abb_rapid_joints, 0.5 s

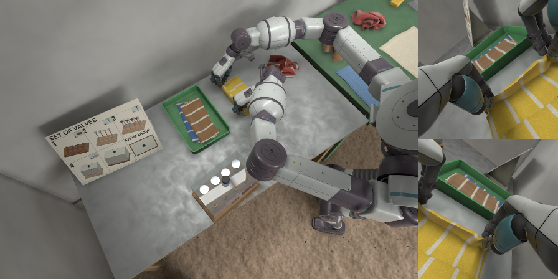R joints 117 57 -80 85 102 -55 -26, 866 -305 65, 4 6 -100, 66 75 7, 0, tips 21 46 154, 29 65 155, 5 62 154. L joints 136 1 -105 93 65 -101 128, 732 -181 56, 9 4 -100, -79 -60 -9, 0, tips 21 -47 154, 27 -65 155, 7 -63 154. Torso joints 291. Base. Camera 611 542 1268, 17 -39 -91, -96 -27 -6
T_ROB_R: MoveAbsJ [117.2,56.6,-80.0,84.6,102.4,-54.6,-25.9], vmax, fine, tool0;
T_ROB_R: g_MoveTo 0.0;
T_ROB_R: Set_thumb [21.4,46.1,153.8];
T_ROB_R: Set_index [29.4,64.8,155.3];
T_ROB_R: Set_middle [5.3,61.8,154.2];
T_ROB_L: MoveAbsJ [135.6,1.1,-104.5,93.4,65.5,-100.8,128.4], vmax, fine, tool0;
T_ROB_L: g_MoveTo 0.0;
T_ROB_L: Set_thumb [20.5,-47.0,153.5];
T_ROB_L: Set_index [26.9,-64.8,155.2];
T_ROB_L: Set_middle [6.6,-63.3,153.7];
Set_torso [291.3];
Set_base [0.0,0.0,0.0];

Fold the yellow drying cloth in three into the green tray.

T_ROB_R: MoveAbsJ [116.7,55.0,-81.7,83.3,102.0,-52.9,-26.2], vmax, fine, tool0;
T_ROB_R: Set_thumb [24.7,78.7,140.3];
T_ROB_R: Set_index [28.8,43.2,145.6];
T_ROB_R: Set_middle [6.5,52.9,149.7];
T_ROB_L: MoveAbsJ [134.9,1.5,-106.0,92.3,65.6,-99.5,127.4], vmax, fine, tool0;
T_ROB_L: Set_thumb [24.8,-78.6,140.2];
T_ROB_L: Set_index [28.9,-42.9,145.6];
T_ROB_L: Set_middle [6.5,-56.1,149.9];
Set_base [-0.1,0.1,0.0];
